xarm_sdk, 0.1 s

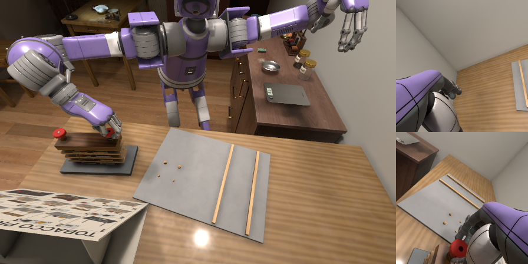R 410 -359 992, 0 1 -100, 53 85 1, 26, tips 15 26 124, 24 67 125, 7 67 125, -10 42 56. L 419 300 1215, 0 0 -100, -100 0 0, 96, tips 15 12 123, 21 -106 124, 4 -106 125, -13 -107 122. Base. Camera 837 -228 1438, -61 22 -76, 29 96 4
right.set_servo_cartesian([410.0, -359.5, 992.2, 179.6, -0.5, 147.7])
right.set_gripper_position(233)
right.move_thumb(15.2, 25.7, 124.2)
right.move_index(24.2, 67.3, 125.3)
right.move_middle(6.5, 66.8, 125.0)
right.move_ring(-9.9, 42.4, 55.8)
left.set_servo_cartesian([418.9, 300.0, 1214.9, -180.0, 0.0, -89.9])
left.set_gripper_position(850)
left.move_thumb(15.1, 12.0, 123.1)
left.move_index(21.1, -105.7, 124.2)
left.move_middle(4.0, -106.2, 125.3)
left.move_ring(-12.5, -106.9, 121.5)
base.move(0.0, 0.0, 0.0)

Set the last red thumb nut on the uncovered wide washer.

right.set_servo_cartesian([410.0, -359.5, 988.2, 179.6, -0.5, 147.7])
right.set_gripper_position(100)
right.move_thumb(16.8, 39.9, 120.8)
right.move_index(22.8, 58.9, 122.7)
right.move_middle(6.3, 59.3, 122.3)
left.set_servo_cartesian([419.0, 300.1, 1214.9, -180.0, 0.0, -89.9])
base.move(-0.2, -0.1, 0.0)
